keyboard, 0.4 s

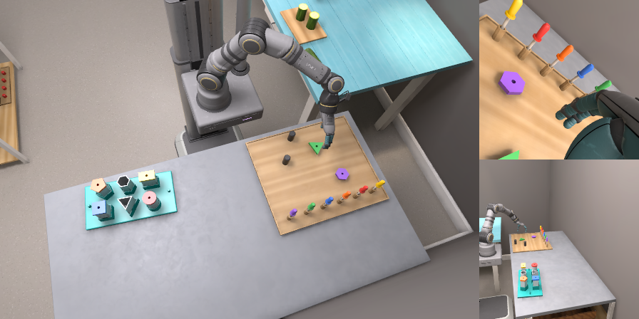R 370 1044 576, 0 100 0, 2 0 -100, 77, tips 12 -5 104, 20 84 105, 5 84 105. Base. Camera 1988, 4 91 41, 100 -4 0

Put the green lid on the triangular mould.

> f27
